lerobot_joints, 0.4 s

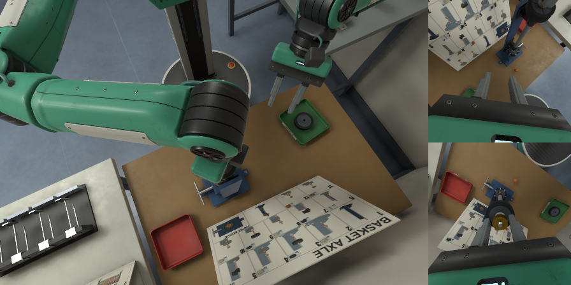R joints 94 25 -81 82 -88 102 -169, 655 -105 358, 0 -1 -100, -72 69 -1, 37. L joints 83 42 -76 119 -108 72 32, 572 75 323, 39 -38 -84, -70 -71 0, 37. Torso joints 626. Base. Camera 757 -125 812, -30 4 -95, 34 94 -7
{"right_j1.pos": 94.0, "right_j2.pos": 24.8, "right_j3.pos": -80.5, "right_j4.pos": 82.2, "right_j5.pos": -88.3, "right_j6.pos": 101.8, "right_j7.pos": -168.5, "right_grip.pos": 34, "left_j1.pos": 83.1, "left_j2.pos": 42.0, "left_j3.pos": -76.4, "left_j4.pos": 118.7, "left_j5.pos": -107.9, "left_j6.pos": 72.0, "left_j7.pos": 32.4, "left_grip.pos": 33, "t1.pos": 625.6, "forward.pos": 0.0, "left.pos": 0.0, "turn_left.pos": 0.0}

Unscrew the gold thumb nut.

{"right_j1.pos": 95.3, "right_j2.pos": 24.8, "right_j3.pos": -82.4, "right_j4.pos": 82.0, "right_j5.pos": -86.9, "right_j6.pos": 101.0, "right_j7.pos": -138.5, "right_grip.pos": 34, "left_j1.pos": 83.2, "left_j2.pos": 42.0, "left_j3.pos": -76.3, "left_j4.pos": 118.7, "left_j5.pos": -107.8, "left_j6.pos": 72.0, "left_j7.pos": 32.4, "left_grip.pos": 33, "t1.pos": 624.6, "forward.pos": -0.1, "left.pos": 0.0, "turn_left.pos": 0.0}
